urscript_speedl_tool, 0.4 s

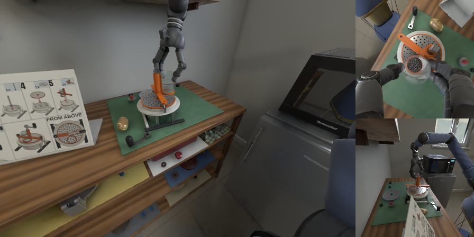R -45 174 547, -18 95 -24, -84 -2 54, 51, tips 0 -36 176, 15 37 178, -15 37 178. Base. Camera 386, 0 61 79, 100 0 0

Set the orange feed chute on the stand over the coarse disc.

speedl(in_tool([-0.006, 0.000, 0.023, 0.00, 0.00, 0.00]), a=5)
rq_move(194)
set_thumb([0.000, 0.000, 0.000])
set_index([0.000, 0.000, 0.000])
set_middle([0.000, 0.000, 0.000])
set_base([0.000, 0.000, 0.000])
